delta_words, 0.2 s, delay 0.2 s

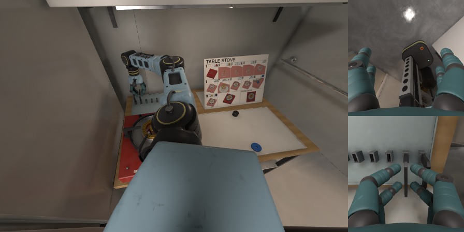R -228 472 635, 0 100 -1, -98 0 -18, 15, tips 19 -16 131, 19 15 131, -19 16 131, -19 -15 131. L -160 261 -522, 4 100 -7, -76 8 65, 112, tips 19 66 131, 19 -66 131, -19 -66 131, -19 66 131. Base. Head -83 48. Camera 1395, 0 74 67, 100 0 0

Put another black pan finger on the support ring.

R down 1 near 1 close 11t500506500i500496500m500495500r500505500 L right 0 tipaway 0
